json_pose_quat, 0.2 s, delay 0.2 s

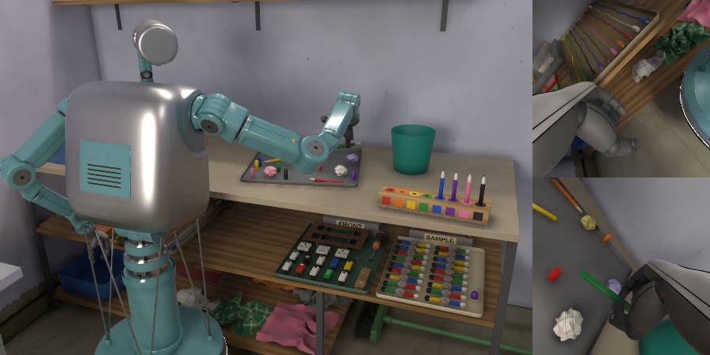R 571 -518 855, 3 -10 -99, 97 25 0, 0, tips 18 35 106, 19 55 108, 7 45 63. L 111 323 478, -26 0 -97, -97 0 26, 46, tips 15 -16 124, 21 -77 125, 4 -77 125. Base. Camera -1123 -945 1456, 84 38 -38, 40 -92 -4
{"right": {"position": [0.571, -0.518, 0.855], "rotation": [0.042, 0.613, 0.788, -0.031], "gripper": 0.000, "thumb": [0.018, 0.035, 0.106], "index": [0.019, 0.055, 0.108], "middle": [0.007, 0.045, 0.063]}, "left": {"position": [0.111, 0.323, 0.478], "rotation": [0.092, 0.700, -0.703, -0.090], "gripper": 0.046, "thumb": [0.015, -0.016, 0.124], "index": [0.021, -0.077, 0.125], "middle": [0.004, -0.077, 0.125]}, "base": [0.000, 0.000, 0.000]}

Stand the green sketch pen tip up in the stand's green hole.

{"right": {"position": [0.524, -0.580, 0.914], "rotation": [0.139, 0.605, 0.777, -0.106], "thumb": [0.019, 0.048, 0.099], "index": [0.022, 0.041, 0.100]}, "left": {"position": [0.110, 0.323, 0.479], "index": [0.021, -0.078, 0.125]}}
